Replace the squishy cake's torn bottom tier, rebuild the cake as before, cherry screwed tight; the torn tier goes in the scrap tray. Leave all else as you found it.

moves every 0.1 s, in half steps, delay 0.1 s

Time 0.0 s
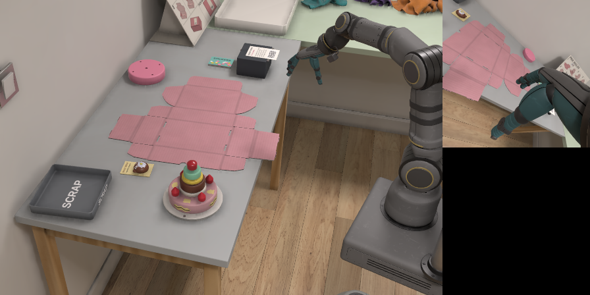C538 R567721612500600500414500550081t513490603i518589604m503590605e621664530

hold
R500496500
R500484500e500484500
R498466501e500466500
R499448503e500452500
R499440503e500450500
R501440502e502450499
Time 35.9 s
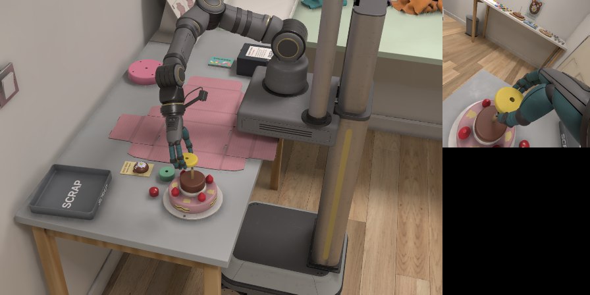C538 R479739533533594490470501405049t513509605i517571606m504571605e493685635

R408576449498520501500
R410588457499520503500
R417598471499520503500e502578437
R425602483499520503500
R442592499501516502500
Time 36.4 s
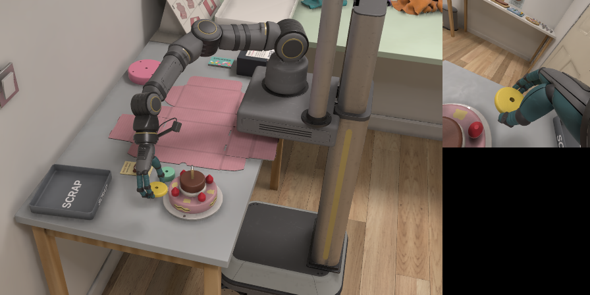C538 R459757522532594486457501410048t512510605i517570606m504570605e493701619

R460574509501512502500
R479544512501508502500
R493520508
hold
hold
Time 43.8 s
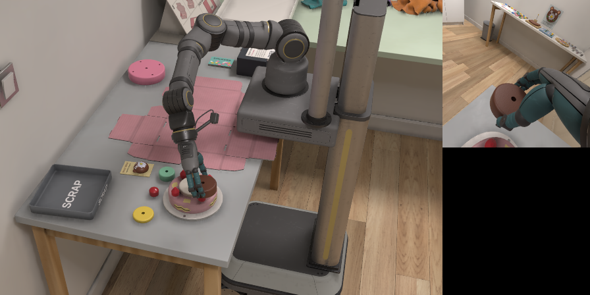C538 R494745511534594497490501400059t513504605i518575605m503575605e495693614

R513610463500486500500e517582443
R512592470500488500500
R509568478498490501500
R505536488
Rt500505500i500496500m500498500
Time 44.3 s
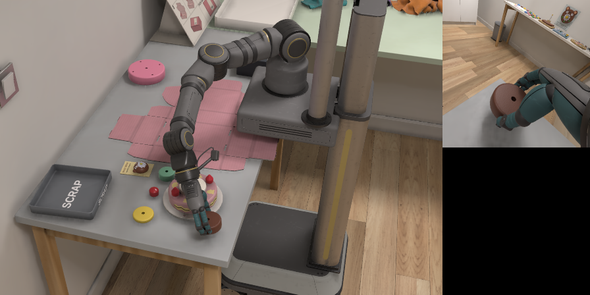C538 R497766504534594500500500400059t513504605i518575605m503575605e499707604

hold
R499498503
hold
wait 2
R499514503
R497530504t501506500i499496500m500498500
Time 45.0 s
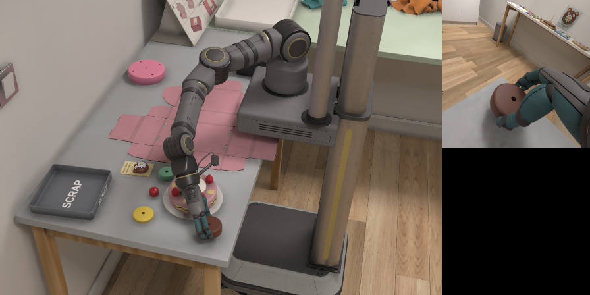C538 R497767504534594500500500400058t512504605i518574605m503574605e499708604

R497536504
R499526503t501504500i500497500
R499512503t500501500i500499500m500499500
R501506502t500499500i501501500m500501500
Rt499498500i500502500m500502500
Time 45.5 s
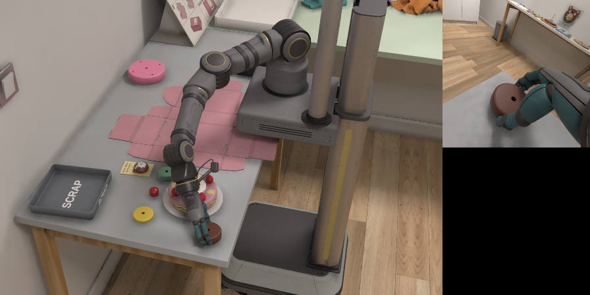C538 R497773504534594500500500400058t513504604i517575605m503574605e500711603

Rt500498500i500502500m500503500
R499498503t500497500i500503500m500503500
Rt500494500i500506500m500506500
Rt500491500i500509500m500509500
Rt500493500i500506500
Ri500503500
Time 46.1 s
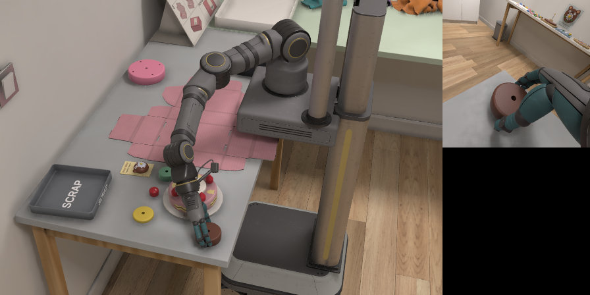C538 R497773504534594500500500400075t513495605i518584605m503583606e500711603

hold
hold
R499492503
R499476503
R499452503t500498500i500503500m500503500
R499424507500504500500t500496499i500504499m500504500
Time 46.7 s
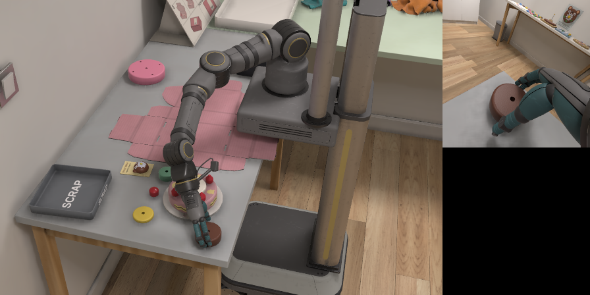C538 R497770504534594500500500400080t513493604i518586605m503586605e500709604

R497402512500510500500m500504500
R494388521500514500500e481432538
R493386526500514500500
R487398542500516500500
R481418562500516500500
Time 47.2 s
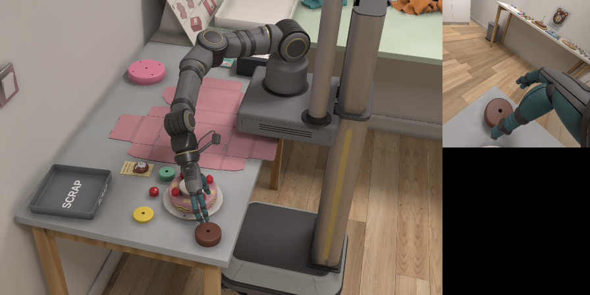C538 R495747508533594497491500400081t513490603i518589604m503590605e496694612

R471452587501516497500
R466478603501516497500
R464494609499516498500e490476607
R466496608500514500500e497480604
R471498592500510500500e501488584
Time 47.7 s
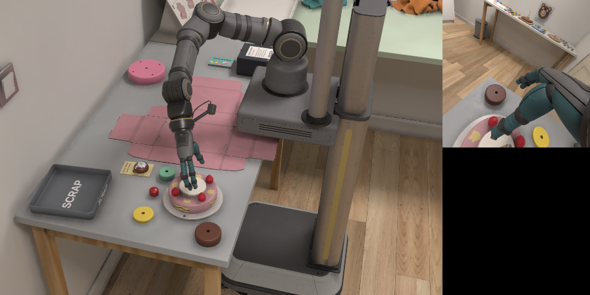C538 R488741529533594492478499402081t512489603i518589604m503590605e493685635

R478498569502508499500e506488562
R488498539e503496534
hold
hold
hold
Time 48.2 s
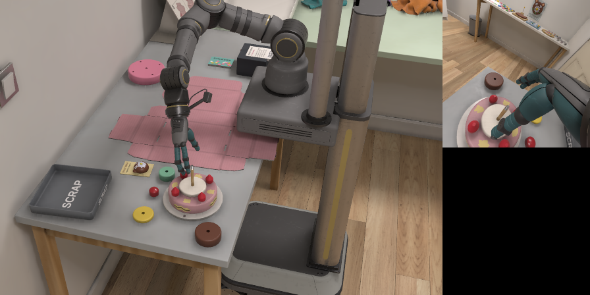C538 R485740538533594492475500403081t512489603i518589604m503590605e494683643

R498524501
R499552503
R499584503
R501596502
R501592502
R501574502t500502501i500494501m500497500
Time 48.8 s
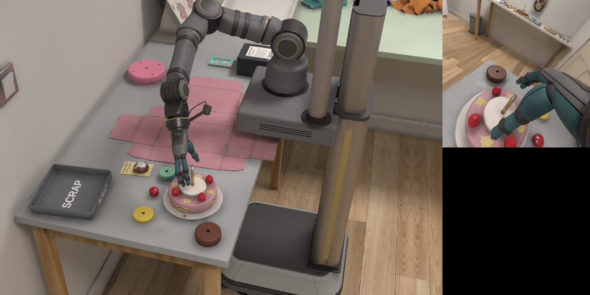C538 R485755538533594492475500403081t512489603i518589604m503590605e492690641

R501548502t500505501i500492501m500495500
R501526502
Rt500505501m500496500
R499504503m500495500
hold
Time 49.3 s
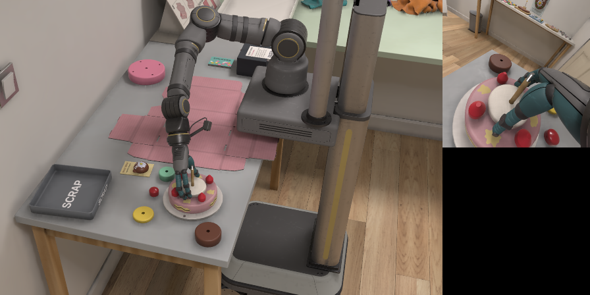C538 R485764538533594491475500403077t512494604i518581605m504586605e491693640

Rt500500501i500499500m500499500
Rt500503501i500496501m499499501
R501496502t500507502i500494501m499498501
R501480502i500494501
R501460502m500497500e503486505
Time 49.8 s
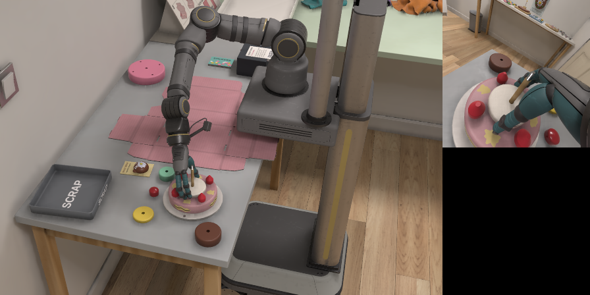C538 R485764538533594491475500403073t513496605i518579606m504583606e491693640

R499440503t500505501m500499500e505478511
R499432503t500504501e506474513
R501428502e507472510
R501428502t500503501
R501430502i500497500
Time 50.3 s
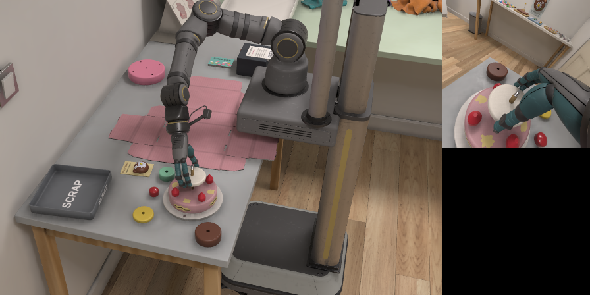C538 R485751538533594492475500403071t512497605i518578606m503581606e493687642

R498430501
R491436500500502500500t501503501
R476446496
R443474492500506500500
R409500487500510500500
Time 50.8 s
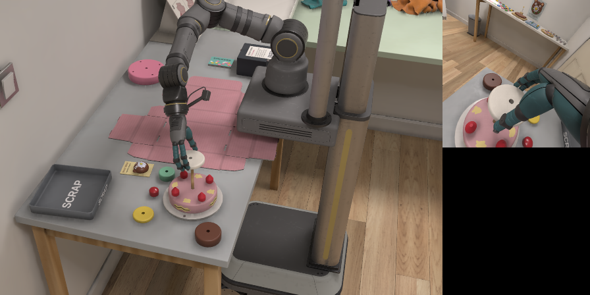C538 R483737538533594491474500404070t513497605i518578606m503582606e494683642

R385520483500514500500
R377524480498514501500
R375528481498516501500
R379534485498516501500
R402560499501516502500t500502500e498560441
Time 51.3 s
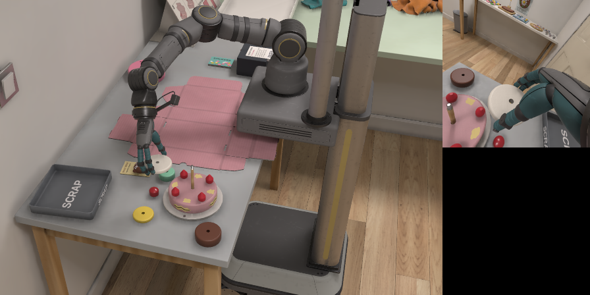C538 R457741533533594488464500407070t513498606i518578606m503582606e492693628

R427588514501516502500i499497500e498566468
R449610527501516502500
R463612534498516501500m500499499
R475596530499512503500t500503500i500497500
R483574524501510502500m500499500
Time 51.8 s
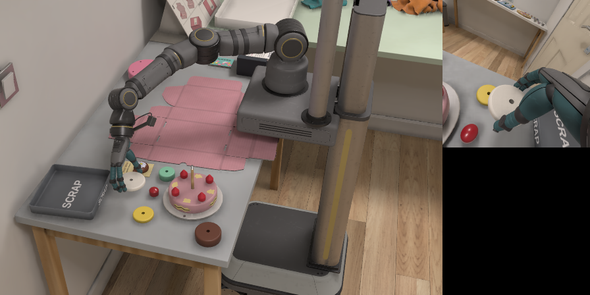C538 R443762537531594484453500412069t513497605i517577605m503581605e492706626

R491542513t500504500i500496500m500499500
Rt500505500m500498500
R499502503i500496500m500498500
Ri500495500m500498500
Rt500505500i500494500m500498500
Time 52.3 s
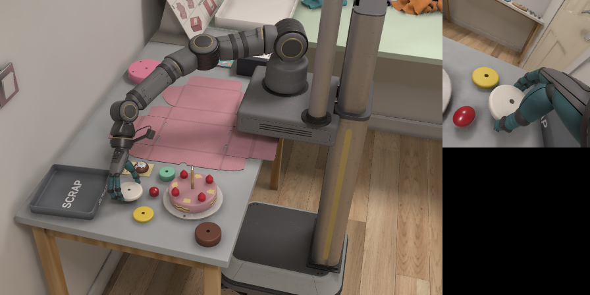C538 R441769539530594484450500413066t513499605i517577605m503579605e492709626

R501500502
R503514501
R503528501
R502530499
R500520500i500496500
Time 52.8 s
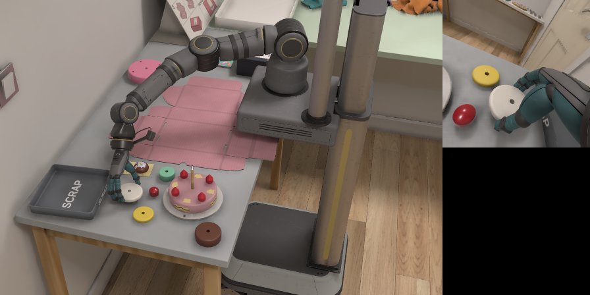C538 R441772539530594484450501413065t513499604i518575605m503577605e492711625

R501510502t500501500i500499500
R501504502t500499500i500501500m500501500
Rt500498500i500502500m500502500
Rt500498500i500502500m500503500
Rt500497500i500503500m500504500
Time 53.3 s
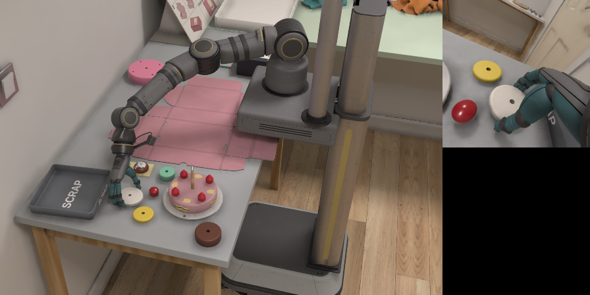C538 R441775539530594484450500413067t512497604i518577605m504578605e492712624

Rt500495500i500507500m500507500
Rt500493499i500510499m500512500
Rt500496500i500508500m500512500
Rm500510500
hold
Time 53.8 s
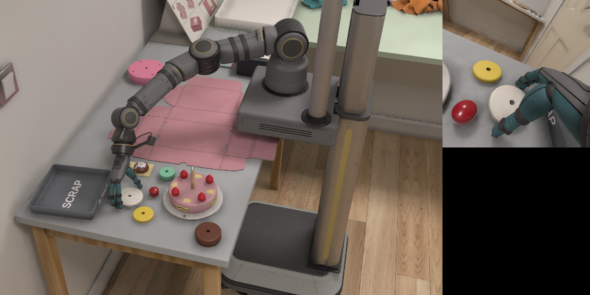C538 R441775539529594484450500413081t512491604i518588604m504590605e492712624

hold
Rm499500500
R502484504m499498500
R506464504m499497500
R521436506503500505500m500496500
R541418511506500513500t500501500i500499500
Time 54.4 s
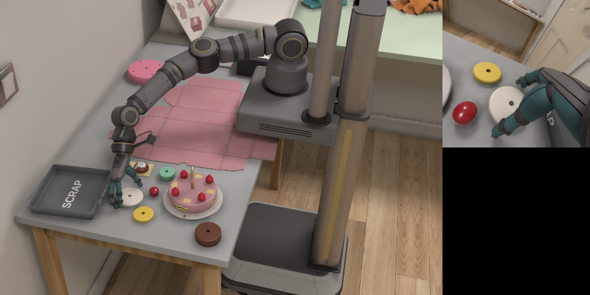C538 R442771539529594484450500413081t512491604i518588605m503591605e491708627

R562408517510500520500t500509501i500492501m501493500e498388565
R575408521512500521500t500515501i500487501m500488500e513378558
R589428523512500521500t500514500i500487500m500487500e527374542
R603456528512498521500t500512500i500489500m500487500
R612486530512498521500t500511500i500490500m500488500
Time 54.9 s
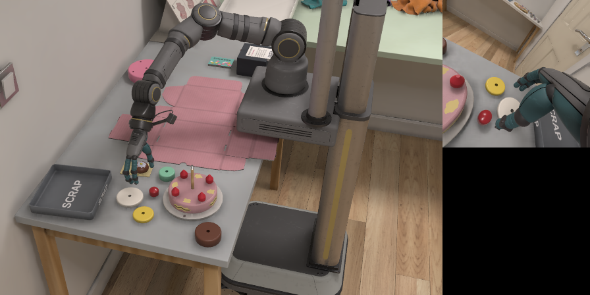C538 R456753543514599491450499414059t512505604i518574605m503578605e495680638

R616506532513500518500t500507500i500490500m500488500
R603514528512500516500t500507500i500495500m500490500
R580514523509500514500i500495500m500495500e575412444
R552508515t500501500i500498500m500501500e553446458
R527504509t501504499i500495499m500499500e526476481
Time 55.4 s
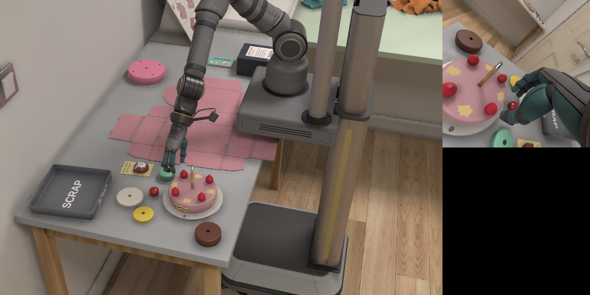C538 R477754549500600499450500413036t512515604i518564606m503564605e511657629

Rt500501500i500499500e508494494
Rt500503500i500497500
Rt500499500i500501500
Ri500501500
R499508503t500499500
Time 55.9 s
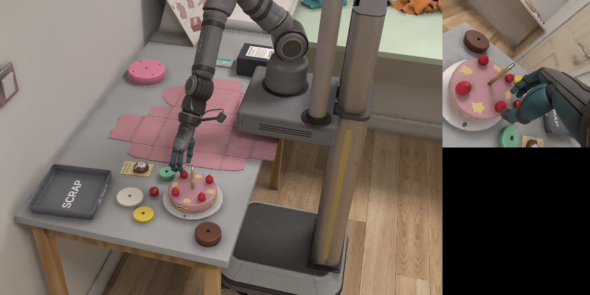C538 R480755550500600500450500413033t513517604i518561605m503563605e512656628

R499522503
R499536503
R499540503i500499500
R499534503t500506500i500494500m500494500
R498522501t500510500i500490500m500489500
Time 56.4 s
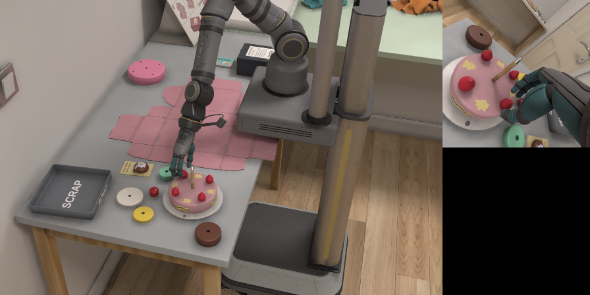C538 R479761550500600500450500413034t513516604i518562605m503563605e508660628

R500510500t500504500i500498500m500499500
R500504500i500498500m500499500
Rt500503500i500497500m500496500
Rm500495500
R499498503m500495500
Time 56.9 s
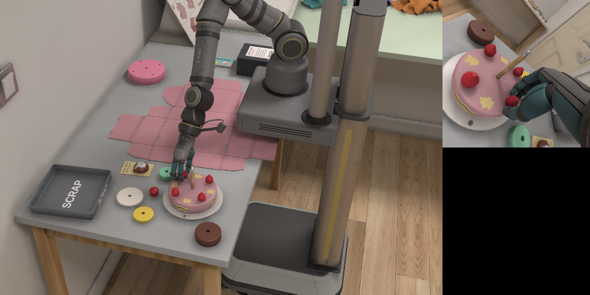C538 R479763549500600500450500413020t513523604i518555606m503556605e506662628

Ri500498499m500500499
Rt501506498i500496498m500499499
Rt501508498i500495498
R500500504i500494499m500497500
hold
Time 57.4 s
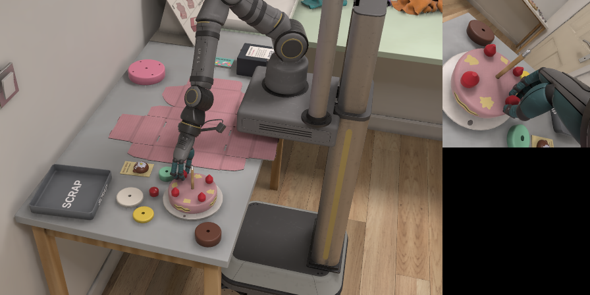C538 R479763550500600500450500413016t513525604i518553605m503554605e506662628

Rt500504499i499496499m500498499
hold
Rm500499499
Rt500505499
R499494503
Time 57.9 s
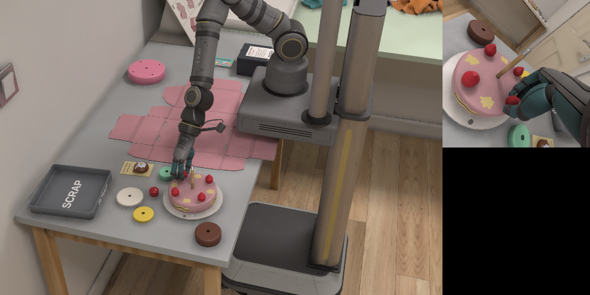C538 R479764550500600500450500413016t513524604i517553605m503554605e506662629

R499476503
R500458504502500499500
R499442507e557446484
R496442520500502500500e544458512
R488458557498504501500e527470547
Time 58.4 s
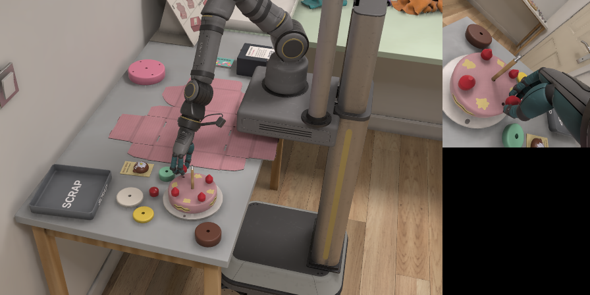C538 R479756550500600501450501413016t512524604i517553605m503554605e514654627

R480478596500506500500
R475490623500506500500
R475494630500508500500
R473496636500508500500t501507498
R473496636500508500500t501508498i500495499
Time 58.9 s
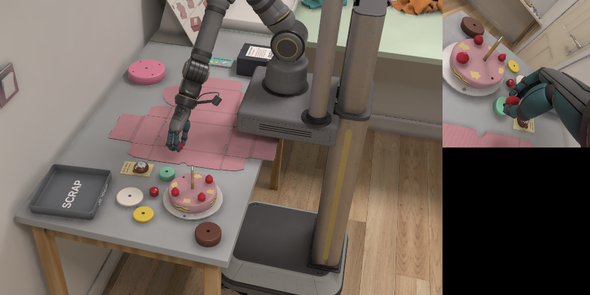C538 R475752573500600500446500416016t512524604i517553605m503554605e518651647

R471494637500508500500m500498500
R471492637500508500500
R471494637502508499500
R471496637500508500500e556572628
R471500637500508500500e562574610
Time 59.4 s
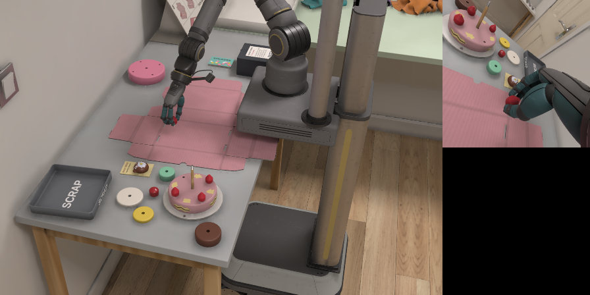C538 R468751603500600500441500419016t513525604i518553605m503554605e526663678

R473500636500508500500t501506499e568572594
R473500636502508499500i500496499e565566573
R472500634502508499500t500505499e562562559
R472500634502508499500t500506498
R472500634500508500500t501507498i499495499
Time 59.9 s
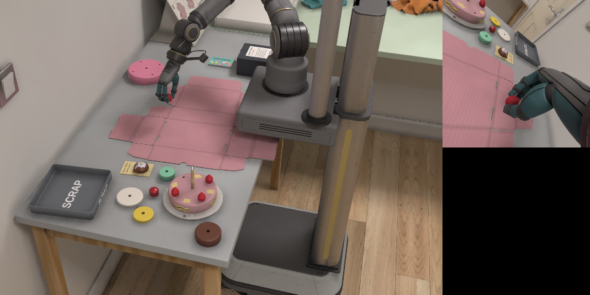C538 R462750633500600500436500423016t512525604i518553605m503554605e540678695

R472502634500508500500
R472506634500510500500t501508498i499494498m501497499
R474512633502508499500i500494498
R474518633502508499500e509548514
R473524631502508499500e501548511
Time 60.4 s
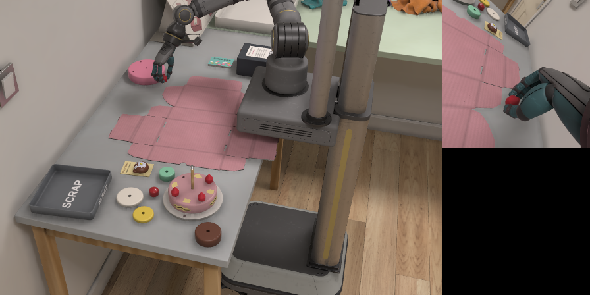C538 R456752663500600500432500427015t512525604i518552605m504553605e547689700

R472528629502510499500e493548508
R472528629502508499500
R472528629500508500500
R472528629501508502500
R474526624503508501500
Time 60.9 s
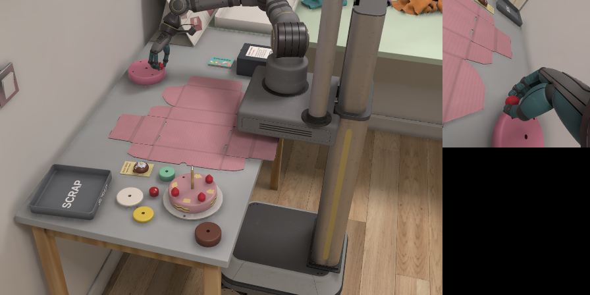C538 R450758692500600499427500431015t512525604i518552605m504553605e542699701

R479520604503508501500
R483514575
R492508542
hold
hold
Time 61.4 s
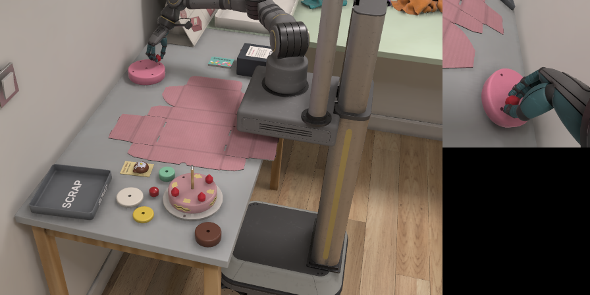C538 R447762710500600500425500434015t512525604i518552605m504553605e535704699

hold
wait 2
R499500498
hold
hold
R499498498
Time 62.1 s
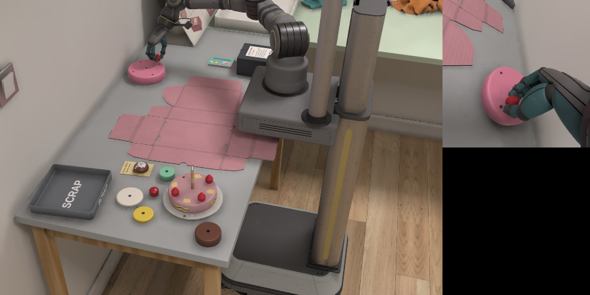C538 R447762710500600500425500434015t512525604i518552605m504553605e535703699

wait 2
R500500500
R505504502
R508508503
R508512503
R503512501
R500512500
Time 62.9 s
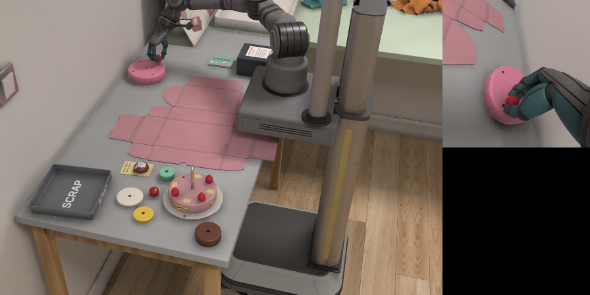C538 R448763711500600500424500434015t512525604i518552605m504553605e536704699

R499510498t502508498
hold
hold
R500500500
hold
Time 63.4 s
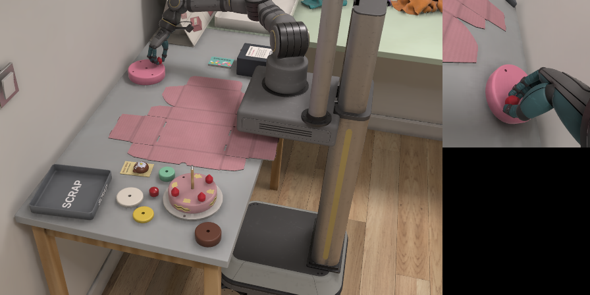C538 R448765710500600500425500434015t513525604i518552605m504553605e536705699

hold
R500502500t501506499i499496499m500498499
R500506500
R500508500
R500506500t501505499i500497499e500508500
Rt500502500i500499500m500499500e498508501
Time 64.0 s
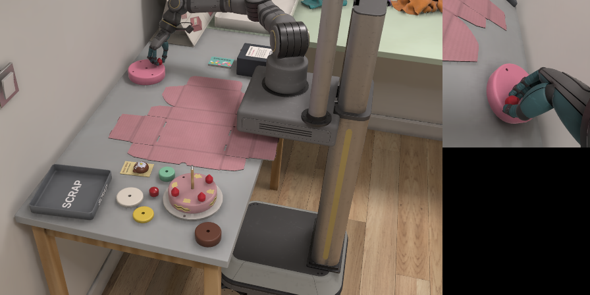C538 R448766711500600500425500434016t513524605i517552606m504553605e536705699

Rt500499500i500501500m500501500
Rt500499500i500501500m500502500
Rt500498500i500502500m500502500
Rt500498500i500503500m500503500
R500494500t500494500i500507500m500506500
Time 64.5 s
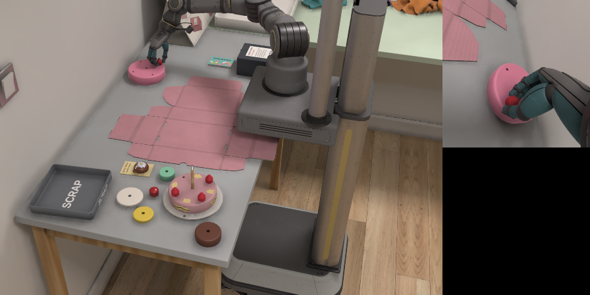C538 R448766711500600500425500434020t513522605i518555606m504555605e536706699

R499472498t500494500i500508500m500507500
R500448491
R508436458
R520438421
R527444391e563452510
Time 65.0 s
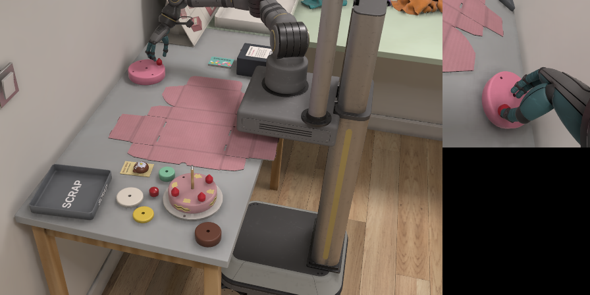C538 R449757704500600500424500434033t513517605i518563606m504562605e541699700

R531448380
R532450378
R532450378
R530450379
R528450380e520444486
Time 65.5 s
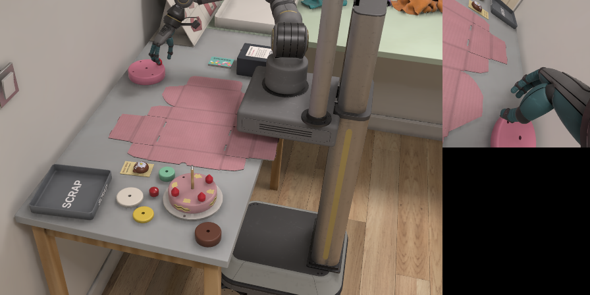C538 R456745678500600501424500435034t513516605i518563606m504562605e551686700

R530452379e514444482
R529456377e507444479
R531468376e501442475
R530480374e493444472
R531490372
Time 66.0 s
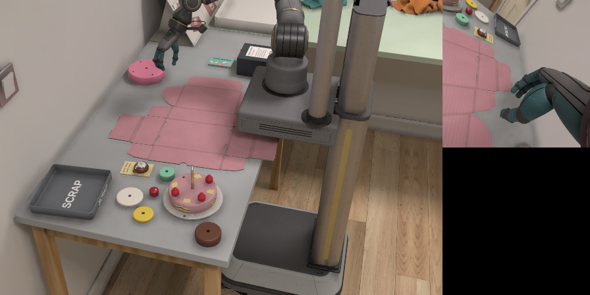C538 R463737650500600501424500435034t513516605i518563606m504562605e553673695

R531496372
R533498371
R531500372
R532500369
R531500372
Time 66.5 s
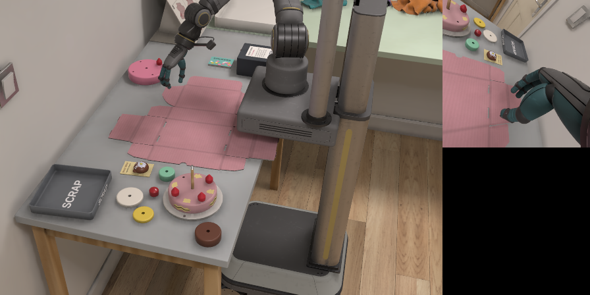C538 R470736621500600501424500434034t513516605i518563606m504562605e546657681

R531500372
R531500372
R531500372
R532500373
R532500378
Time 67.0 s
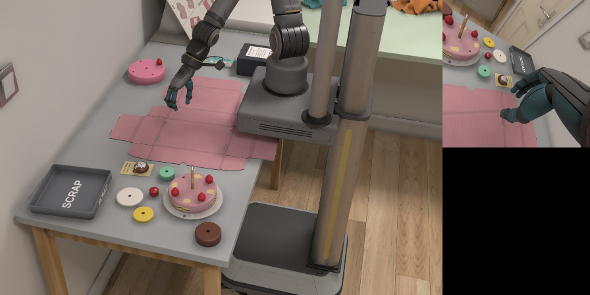C538 R477737592500600501424501434034t513516605i518563606m504562605e540642654

R528498384e495484398
R528498388e488496421
R526496389e476504441
R528498388e464512449
R529498381
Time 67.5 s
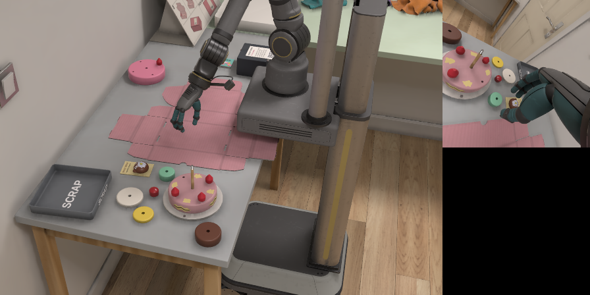C538 R483736566500600501424500435034t513516605i518563606m504562605e537641636

R531500376
R533500371
R534500370
R535504372
R530522388
